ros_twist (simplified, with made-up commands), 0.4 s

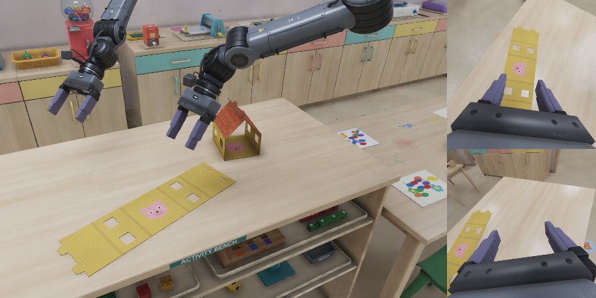R 744 -112 960, 76 31 -57, 35 -94 -4, 94. L 582 199 959, 64 4 -77, 6 -100 0, 62. Base. Camera 1028 816 1419, -58 -61 -54, -73 68 3

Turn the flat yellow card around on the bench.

right_twist: {linear: {x: 0.000, y: 0.001, z: -0.087}, angular: {x: 0.00, y: 0.00, z: 0.00}}
right_gripper: {position: 0.094}
left_twist: {linear: {x: -0.001, y: 0.000, z: -0.085}, angular: {x: 0.00, y: 0.00, z: 0.00}}
left_gripper: {position: 0.062}
cmd_vel: {linear: {x: 0.000, y: 0.000}, angular: {z: 0.000}}
